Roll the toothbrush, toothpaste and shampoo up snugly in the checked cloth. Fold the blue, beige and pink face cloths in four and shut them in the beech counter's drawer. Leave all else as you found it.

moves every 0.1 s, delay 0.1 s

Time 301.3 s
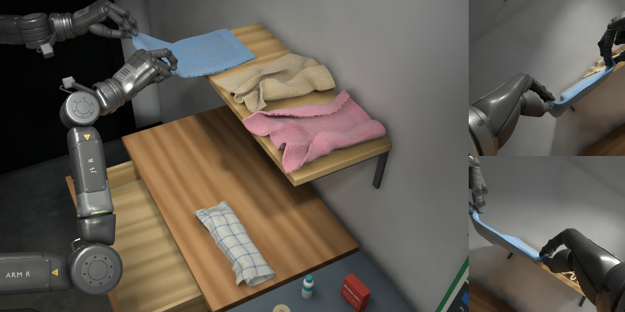C542 R457656495563554556540416536000t513546622i525553626m506564623r490543556l478542551e428702399 L432655537583554514447584491000t515462625i525450626m509448626r490457556l478458551e309666559

R479497496499503501500e500494507 L482496498500503501500
R478497497499503501500e498497510 L482497499500503501500
R479498497499503501500e498497511 L482497499500503501500
R480498497499502501500 L482498499500502502500
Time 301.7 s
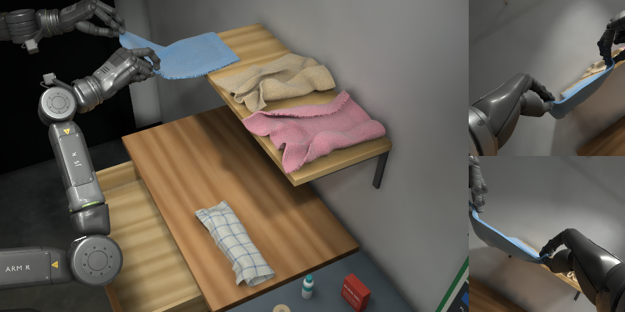C542 R448655493565555553542416535000t513546622i525553626m506564623r490543556l478542551e428699401 L425654538583555511446584493000t515462625i525450626m509448627r490457556l478458551e301665559

R479499497499501501500 L482498498500502502500
R479499497499502501500 L481499498
R477500497499502501500 L480501498500502501500
R476502497499501502500 L479503499500502502500
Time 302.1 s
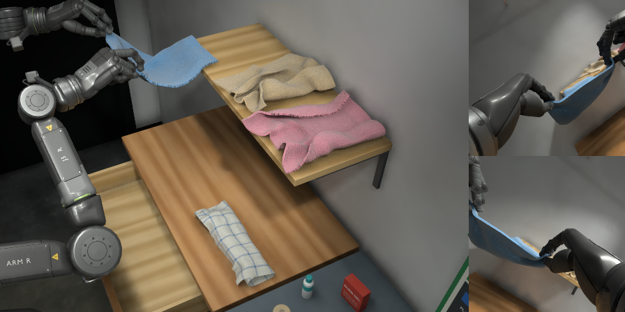C542 R440656493565557550545418535000t513546622i525552626m506564623r490543556l478542551e427699405 L417654537582556509444583494000t515462625i525450626m509448627r490457556l478458551e293666558

R476504497499501502500 L478504498500501502500
R477506497 L478505497500501502500
R478507498499501501500e495499510 L479506498500501502500
R481507498498501502500 L481507498500501502500
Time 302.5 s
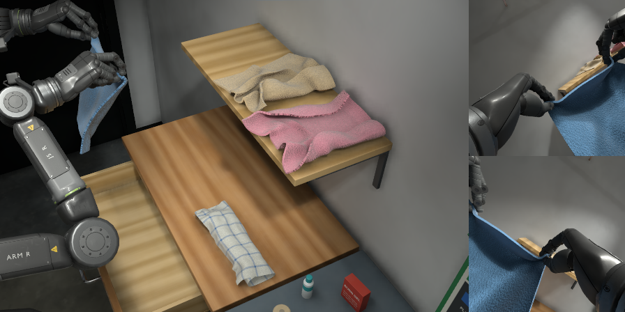C542 R429658492565559549547419535000t513546622i524552626m506564623r490543556l478542551e424699410 L408656537581559507441581495000t515462625i525450626m509448627r490457556l478458551e284669557

R483508499498501502500 L485508499500501503500
R487509500498501502500 L488509500
R491510501499500502500 L491510500499500502500
R494511501499500502500 L494511500499500503500
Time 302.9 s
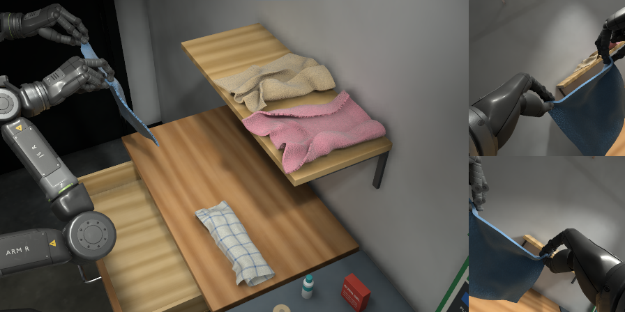C542 R423662492564562546550421537000t513546622i524552626m506563623r490543556l478542551e422700414 L401660537579561506439579496000t515462625i525450626m509448627r490457556l478458551e277672555

R495513500498500502500 L496513501500500503500
R495514500498500502500 L496515501500500503500
R496517501499500502500 L496517501500500503500
R496519501499500503500 L496518500500500503500
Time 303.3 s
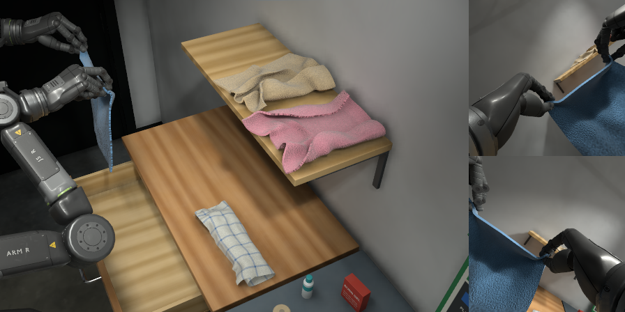C542 R421669493562565545552424538000t513546622i524552626m506563623r490543556l478542551e421703415 L399667538576565506436576495000t515462625i525450626m509448627r490457556l478458551e274673554

R497520500498500503500e498509497 L497520500500500503500
R497521500498500502500e498509496 L498521500500500503500
R499520500498500502500e497510496 L499520500500500503500
R499518500499500502500e497510496 L499517499500500502500
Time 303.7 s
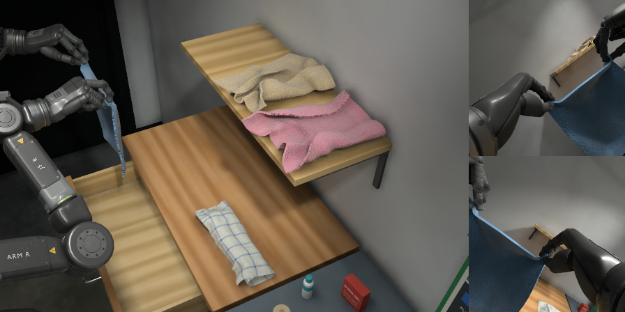C542 R420678494559568543555426540000t513546622i524552626m506563623r490543556l478542551e420707413 L398676539573568505432573495000t515462625i525450626m509448627r490457556l478458551e272675553

R499513499499500502500 L499513499500500502500
R499508498 L499508499
R499504498 L500504499
hold
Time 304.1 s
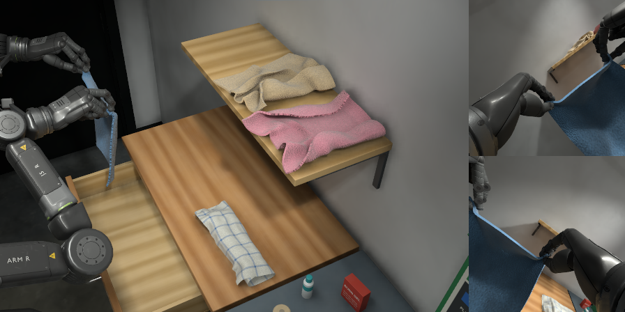C542 R419684494558570542556428541000t513545622i524552626m506563623r490543556l478542551e419711411 L398682539572569505431572495000t515462625i525450626m509448627r490457556l478458551e271675553

hold
R500498499
hold
hold
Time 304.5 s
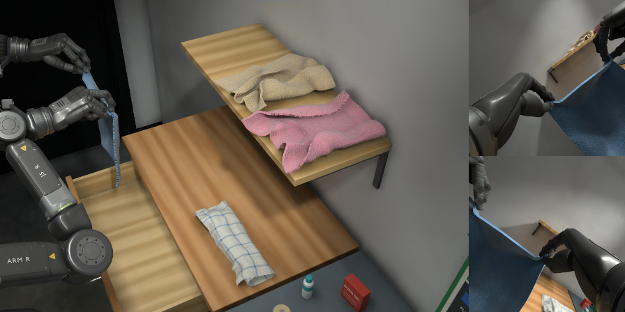C542 R419684494558570542556428541000t513545622i524552626m506563623r490543556l478542551e419711411 L398682539572569505431572495000t515462625i525450626m509448627r490457556l478458551e271675553

R500498499 L500498498
hold
hold
R500499498
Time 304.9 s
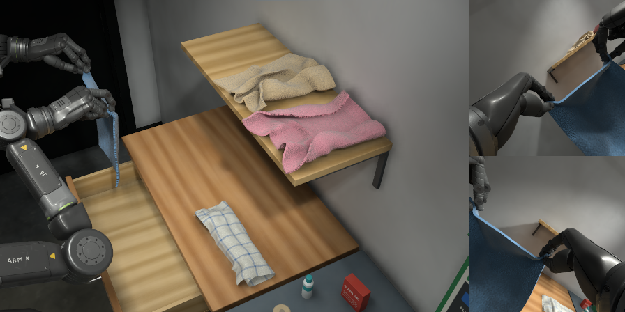C542 R420684494558570542556428541000t513545622i524552626m506563623r490543556l478542551e419711411 L398682539572569505431572495000t515462625i525450626m509448627r490457556l478458551e271675553

hold
hold
hold
hold
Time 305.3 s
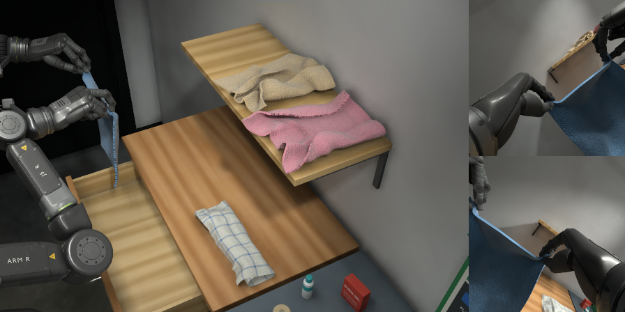C542 R420684494558570542556428541000t513545622i524552626m506563623r490543556l478542551e419711411 L398682539572569505431572495000t515462625i525450626m509448627r490457556l478458551e271675553

hold
hold
hold
hold
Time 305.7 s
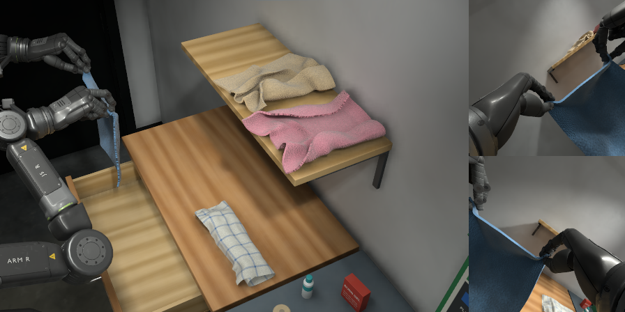C542 R420684494558570542556428541000t513545622i524552626m506563623r490543556l478542551e419711411 L398682539572569505431572495000t515462625i525450626m509448627r490457556l478458551e271675553

hold
hold
hold
hold
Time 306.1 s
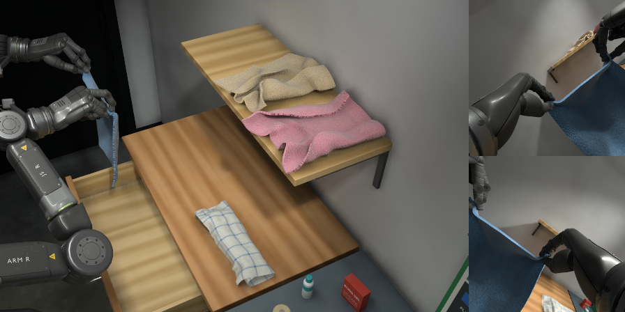C542 R420684494558570542556428541000t513545622i524552626m506563623r490543556l478542551e419711411 L398682539572569505431572495000t515462625i525450626m509448627r490457556l478458551e271675553

hold
hold
hold
hold
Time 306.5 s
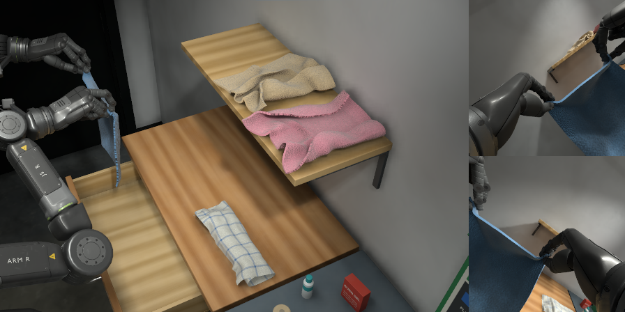C542 R420684494558570542556428541000t513545622i524552626m506563623r490543556l478542551e419711411 L398682539572569505431572495000t515462625i525450626m509448627r490457556l478458551e271675553

hold
hold
hold
hold
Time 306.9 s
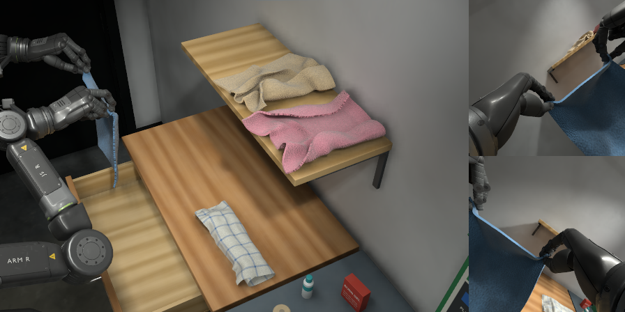C542 R420684494558570542556428541000t513545622i524552626m506563623r490543556l478542551e419711411 L398682539572569505431572495000t515462625i525450626m509448627r490457556l478458551e271675553

hold
hold
hold
hold
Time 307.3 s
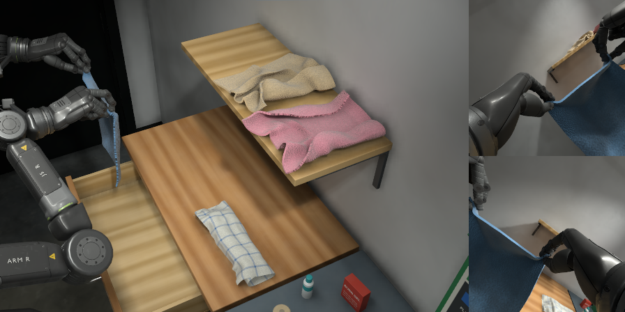C542 R420684494558570542556428541000t513545622i524552626m506563623r490543556l478542551e419711411 L398682539572569505431572495000t515462625i525450626m509448627r490457556l478458551e271675553

hold
hold
hold
hold
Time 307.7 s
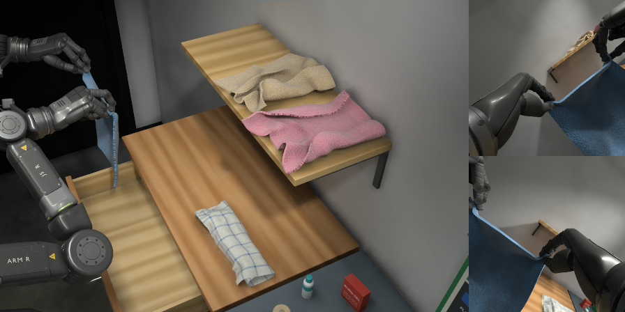C542 R420684494558570542556428541000t513545622i524552626m506563623r490543556l478542551e419711411 L398682539572569505431572495000t515462625i525450626m509448627r490457556l478458551e271675553

hold
hold
hold
hold
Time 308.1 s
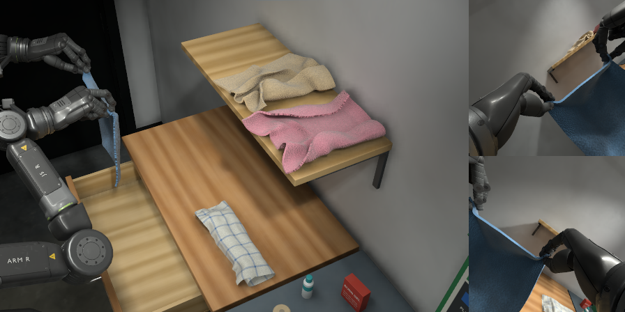C542 R420684494558570542556428541000t513545622i524552626m506563623r490543556l478542551e419711411 L398682539572569505431572495000t515462625i525450626m509448627r490457556l478458551e271675553

hold
hold
hold
R500501499 L500501498
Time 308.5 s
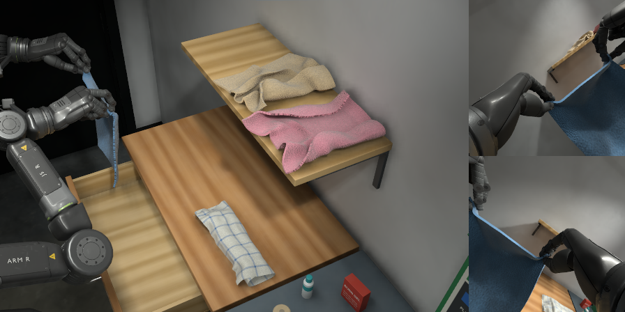C542 R420684494558570542556428541000t513545622i524552626m506563623r490543556l478542551e419711411 L398682539572569505431572495000t515462625i525450626m509448627r490457556l478458551e271675553

R500504499 L500505498
R500509498 L500509498
R500512498 L500512499500500501500
R500516499499500501500 L500515499500500502500
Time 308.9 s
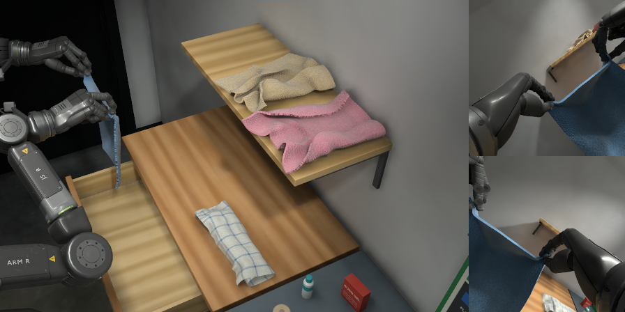C542 R420687494558570542556428541000t513545622i524552626m506563623r490543556l478542551e418713410 L399685539572570505431572495000t515462625i525450626m509448627r490457556l478458551e271675553

R501518499499500502500 L501517499
R502517499499500502500 L502517499500500502500
R504515500499500502500e500504494 L503515500500500503500
R508512503498500503500 L508512502500500504500
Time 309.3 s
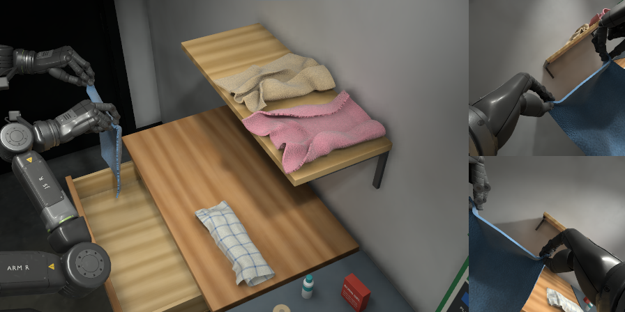C542 R421694494556572541558430542000t513545622i524552626m506563623r490543556l478542551e417717407 L399693539569572505428570494000t515462625i525450626m509448627r490457556l478458551e272676553

R513511505497500503500 L513510505500500504500
R516510507497500504500 L517510507500500505500
R517508508498500504500 L518509508500500505500
R517506508498499503500 L518507507500500504500e520493507
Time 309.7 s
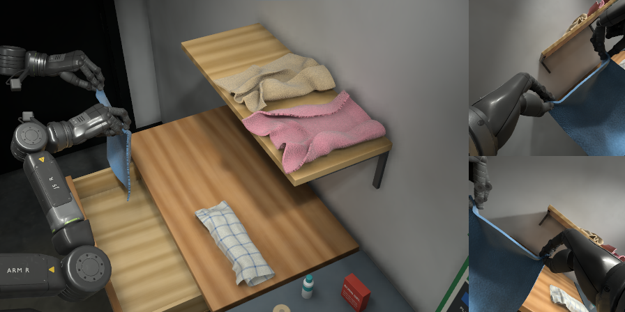C542 R426699497552576538562435545000t513545622i524552626m506563623r490543556l478542551e418717406 L405698542565576505424565494000t515462625i525450626m509448627r490457556l478458551e278675555

R517506507498499502500 L517505507500500503500e519492505
R517505507498500502500 L516503507500500503500e518493504
R517504507499500503500 L516505507500499503500e518494504
R516505507499500503500 L517506508500499503500
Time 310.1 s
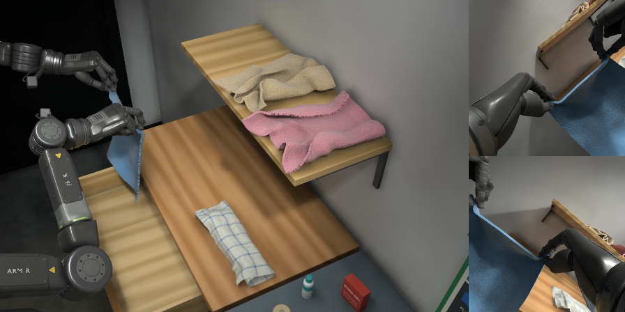C542 R434703501549579536564439547000t513545622i524552626m506563623r490543556l478542551e418717405 L412701546560580504421561494000t515462625i525450626m509448627r490457556l478458551e286672558

R516506507499500502500 L517506508500500502500
R516506507499500501500m500496499 L516506507500500502500
R515507507499500501500 L515507506
R515508506499500501500e501496501 L515508506501500501500
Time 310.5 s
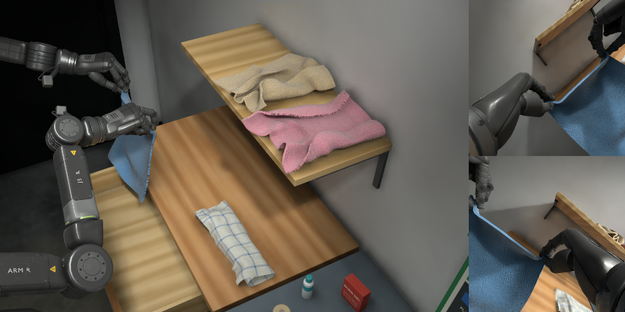C542 R441706504547582534566442548000t513545622i524552626m506563623r490543556l478542551e418716406 L420704549558582504419558494000t515462625i525450626m509448627r490457556l478458551e294670559

R515509506499500501500e501497500 L515509506501500502500
R515510506e500499501 L515509507
R514511506500500501500e500500502 L514510506500500501500
R514511506 L513511506
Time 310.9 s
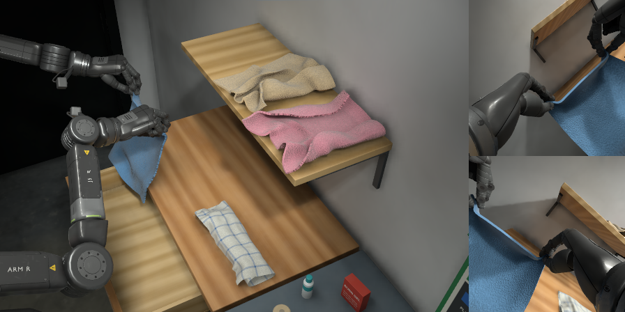C542 R447711508545583533567444549000t513545622i524552626m506563623r490543556l478542551e419715406 L426709553556583505417556494000t515462625i525450626m509448627r490457556l478458551e302669559

R513510506 L513510506
R513511505 L513511506
R513511505 L513511505
R511510504 L511510505
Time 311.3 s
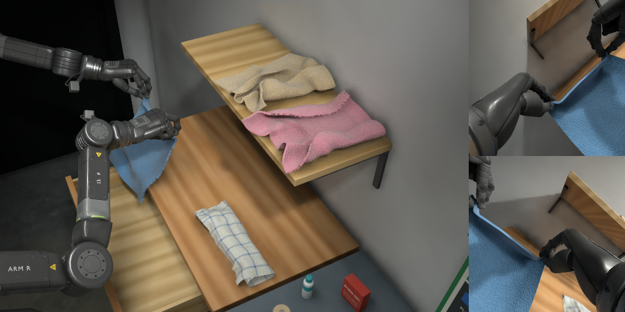C542 R453716511545583533567444549000t513545622i524552626m506563623r490543556l478542551e418716407 L432715556555583504417556494000t515462625i525450626m509448627r490457556l478458551e308672559

R509507503 L509507503
R506505502 L506504502
R504502500 L504502501
R501500500
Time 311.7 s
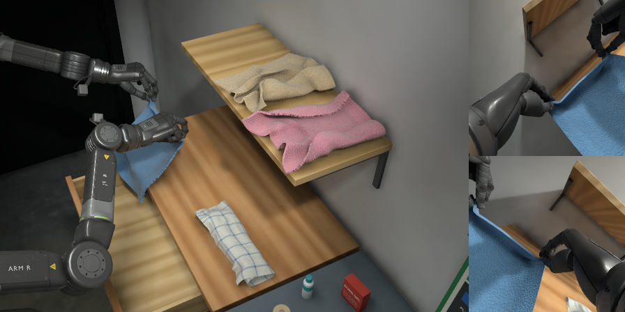C542 R457720513545583533567444549000t513545622i524552626m506563623r490543556l478542551e418716408 L436718557556583504417556494000t515462625i525450626m509448627r490457556l478458551e313674559

R500499499
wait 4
R500499498
hold
hold
hold
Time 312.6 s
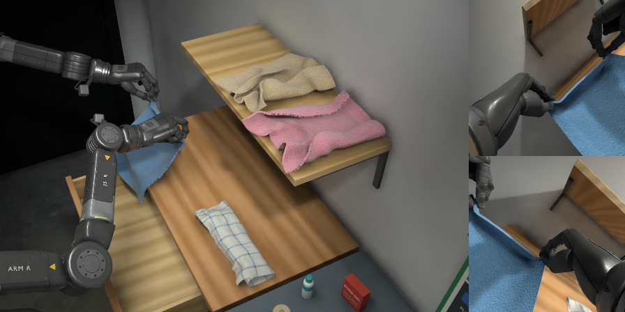C542 R457720513545583533567444549000t513545622i524552626m506563623r490543556l478542551e418716408 L436718558556583504417556494000t515462625i525450626m509448627r490457556l478458551e313674559

R500500499 L501500499
R502501500 L502501500
R504503502 L504502501
R506504503 L507503503
R508505504 L509506504
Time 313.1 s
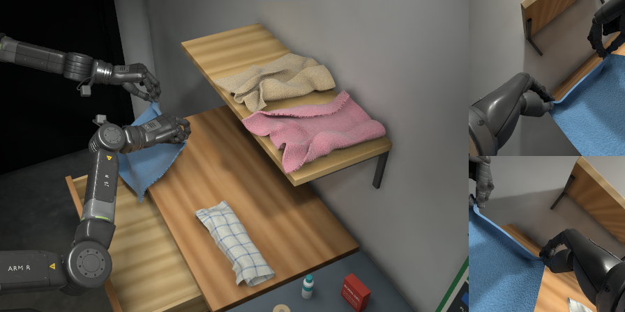C542 R459721513545583533567444549000t513545622i524552626m506563623r490543556l478542551e417716408 L438719558556583504417556494000t515462625i525450626m509448627r490457556l478458551e315675559

R510507504 L510508504
R510508504500500499500 L510508504500499499500
R510508504 L510508504
R508507503501500498500 L508507504500500498500
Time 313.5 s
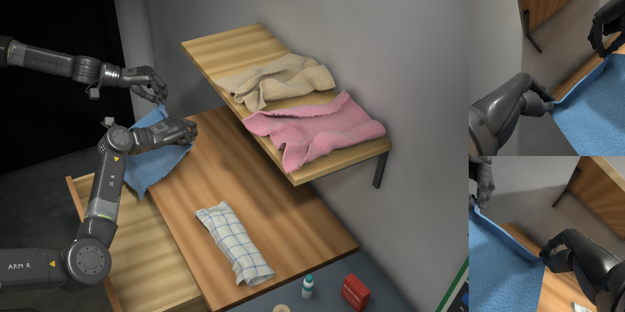C542 R463725516545583533566444549000t513545622i524552626m506563623r490543556l478542551e417716410 L442723561556583504418556493000t515462625i525450626m509448627r490457556l478458551e319677558

R506506502 L506505502
R504505501501500499500 L504504501500500498500
R503502500501500499500 L503501500
L500501500501500499500
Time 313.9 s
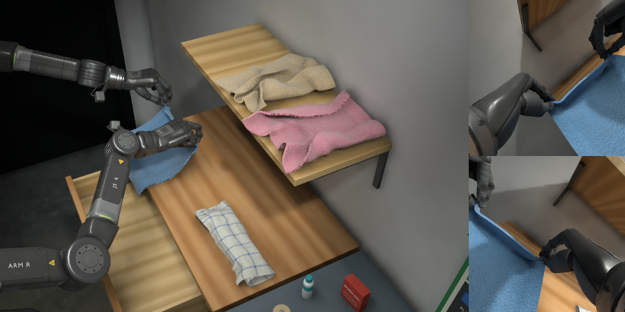C542 R466728517547581534565442548000t513545622i524552626m506563623r490543556l478542551e416717411 L445726562558581504419558493000t515462625i525450626m509448627r490457556l478458551e322682557

L500498499
hold
hold
hold
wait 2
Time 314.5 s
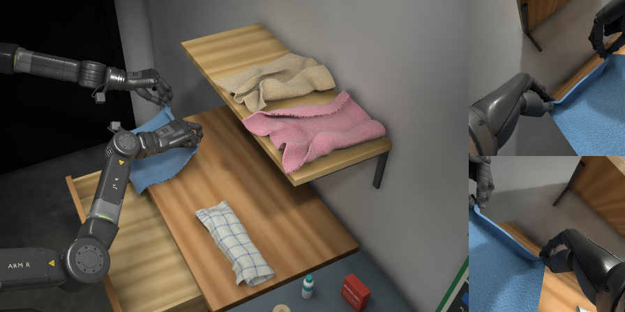C542 R466728517547581534565441548000t513545622i524552626m506563623r490543556l478542551e416717411 L445726562559581505419559494000t515462625i525450626m509448627r490457556l478458551e322683557

hold
R500499500 L500499500
R502499501 L501499501
R504499502 L503499502
R505499502501500500500 L504499503
R505499503e501494504 L504500504
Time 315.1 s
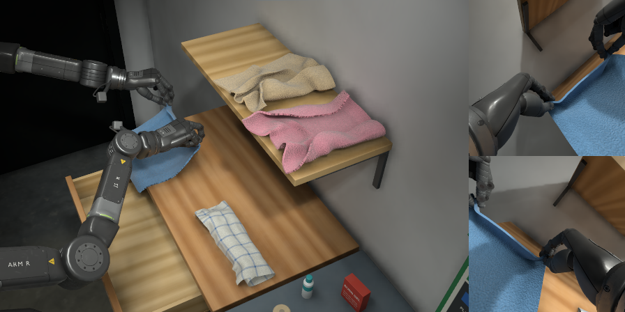C542 R467728518547581534565442548000t513545622i524552626m506563623r490543556l478542551e415716412 L446726563559581505419559494000t515462625i525450626m509448627r490457556l478458551e323683557

R505500503 L504500504
R504499502 L504499503
R502500501
L500498500
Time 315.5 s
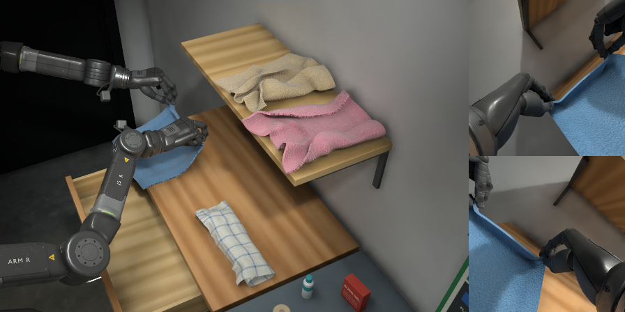C542 R470729520547581535565441548000t513545622i524552626m506563623r490543556l478542551e416715413 L448727565559581505419559494000t515462625i525450626m509448627r490457556l478458551e325682556

hold
R500498498
hold
hold
R498498498 L499498498
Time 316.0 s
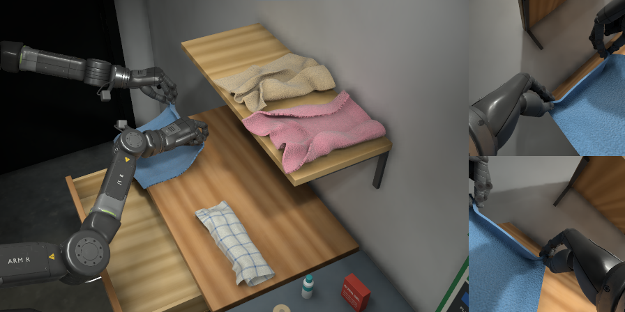C542 R470729520547581535565441548000t513545622i524552626m506563623r490543556l478542551e416714413 L448727565559581505419559494000t515462625i525450626m509448627r490457556l478458551e326681556

R497496496 L497496497
R495494494501500499500 L494494496500500499500
R492492493 L492492495
R490491492 L489492493500500499500
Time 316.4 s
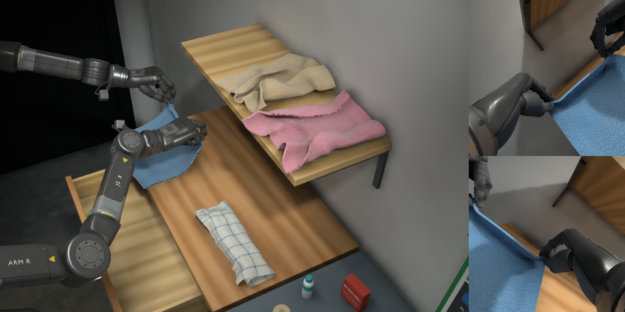C542 R468727519548580536565440547000t513545622i524552626m506563623r490543556l478542551e416715412 L447726565559580504420559494000t515462625i525450626m509448627r490457556l478458551e324682557

R489491491501500499500 L488490492500500498500
R487493490501500498500 L486494491500500498500
R487496490501500498500 L486496491500500498500
R487498490501500498500 L486498491500500498500
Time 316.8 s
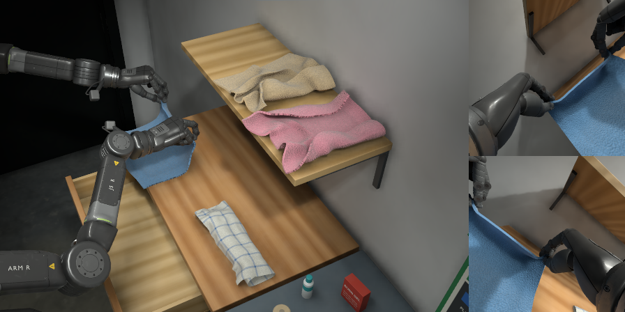C542 R463724515550579537563438547000t513545622i524552626m506563623r490543556l478542551e416717409 L442723562561579505421561494000t515462625i525450626m509448627r490457556l478458551e318684558

R485499491 L485499491500500498500
R484500491501500498500e499507492 L484500491500500498500
R484500491502500498500e498507492 L484500491500500497500
R485501491502500498500e497509492 L484501491501500497500
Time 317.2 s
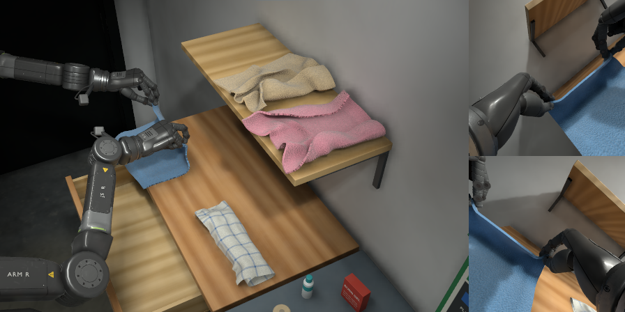C542 R457725512552577538562436546000t513545622i524552626m506563623r490543556l478542551e416721405 L435723558564577504423564493000t515462625i525450626m509448627r490457556l478458551e310689558

R484502491502500498500e496509493 L484501492501500497500
R485502491502500497500 L484502492500500497500
R485502492502500497500 L485501492500500497500
R486503492502500498500 L486503492500500497500
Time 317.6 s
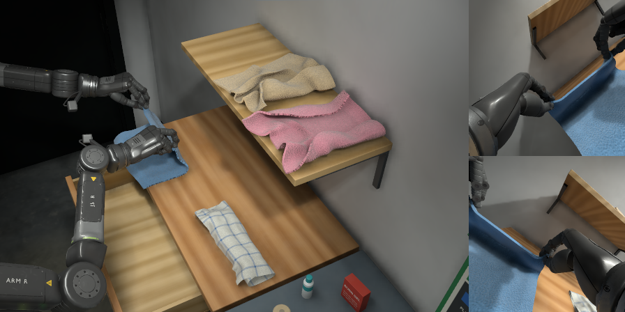C542 R451725509554574540559432544000t513545622i524552626m506563623r490543556l478542551e414725401 L429724555567574505426567493000t515462625i525450626m509448627r490457556l478458551e302695557

R486505492502500498500 L486504492500500497500
R487506493501500498500 L486507493500500497500
R487509493501500498500 L487508493501500497500
R488510493502500497500 L487510492501501497500
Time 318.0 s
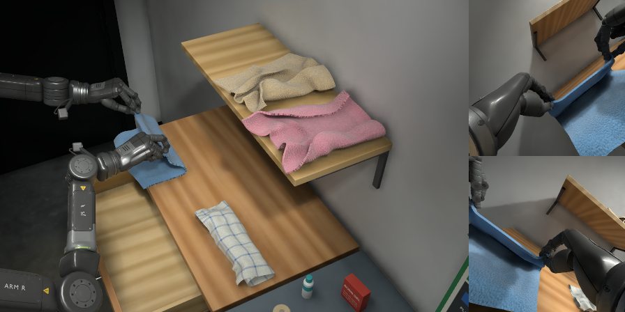C542 R445728506557571542557430542000t513545622i524552626m506563623r490543556l478542551e411729398 L423726552570571505429570493000t515462625i525450626m509448627r490457556l478458551e295701555

R488511492502500497500 L487510492500501497500
R488510493502500497500 L488510493500500497500
R488511493502500498500e495507493 L489511494501499497500
R489512494502500498500 L489512494501500496500
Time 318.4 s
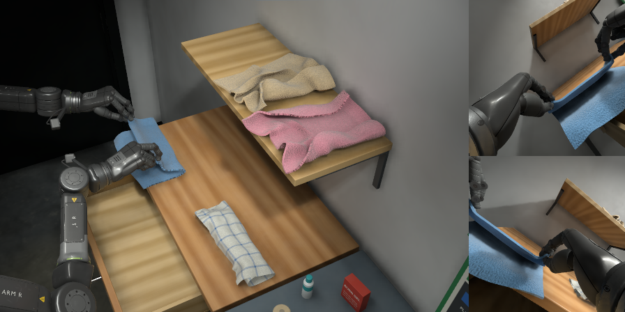C542 R440733503560567544554426540000t513545622i524552626m506563623r490543556l478542551e408734395 L418731550573568505432573494000t515462625i525450626m509448627r490457556l478458551e289709551

R491511494502500497500 L490511493500500496500
R492510495502500497500 L492510495500500497500
R493508495 L493508496500500498500
R495507497501500499500 L495506497500500498500
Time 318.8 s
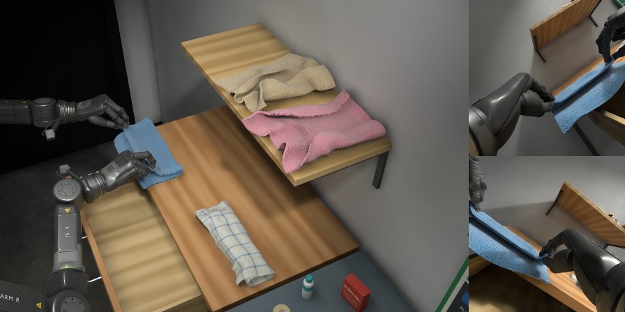C542 R436738502562564546551423538000t513546622i524552626m506564623r490543556l478542551e405737392 L414736548577564506436577495000t515462625i525450626m509448627r490457556l478458551e285719544

R497504498501500499500 L497503497
L498501499
hold
hold
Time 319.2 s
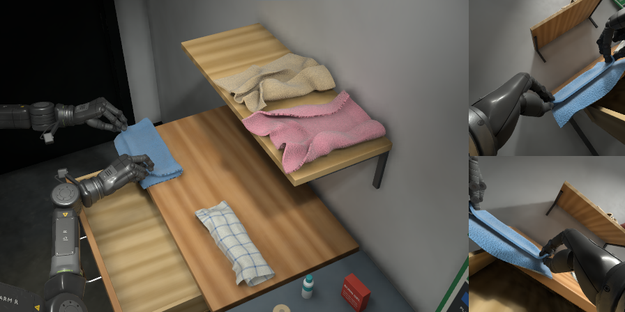C542 R435740501563563546551422537000t513546622i524552626m506564623r490543556l478542551e404738391 L413738548577563506437578494000t515462625i525450626m509448627r490457556l478458551e283723541

hold
R499499498 L499499498
hold
R498500497 L497500497501500500500
R498500497 L496500496501500499500
R497501496501501499500 L494501496
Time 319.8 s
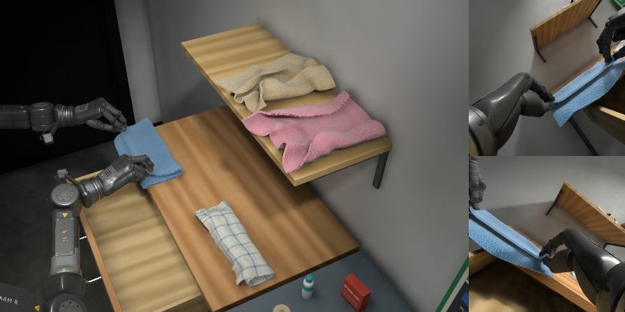C542 R435740501563563546551422537000t513546622i524552626m506564623r490543556l478542551e404739391 L412738547577563506437578495000t515462625i525450626m509448627r490457556l478458551e283723541

R497501496 L493501496
R497501496 L493501495501501499500
R497500496 L493501495
R497500496500501499500 L494501496
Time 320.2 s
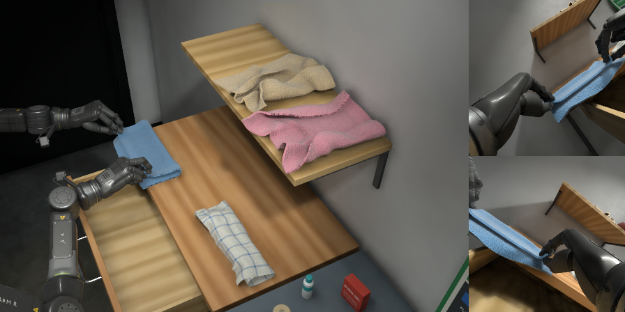C542 R434741500563562546550422536000t513546622i524552626m506564623r490543556l478542551e403740390 L410739546578562506438578496000t515462625i525450626m509448627r490457556l478458551e280725539

R498500497 L495500497500501500500
R498500498 L497501497
R499500498 L498500498
hold
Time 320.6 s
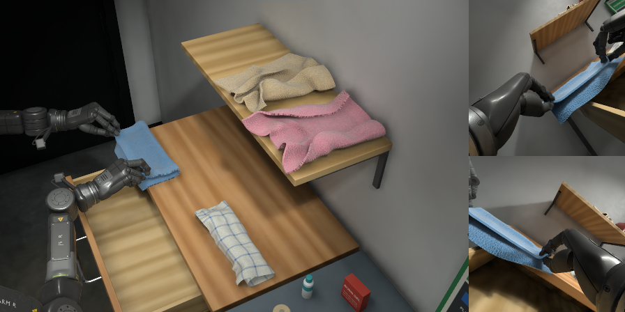C542 R433741499564562545550421536000t512546622i524552626m506564623r490543556l478542551e402740390 L408740544578562505438579496000t515462625i525450626m509448627r490457556l478458551e278726537

hold
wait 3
L499499500
hold
hold
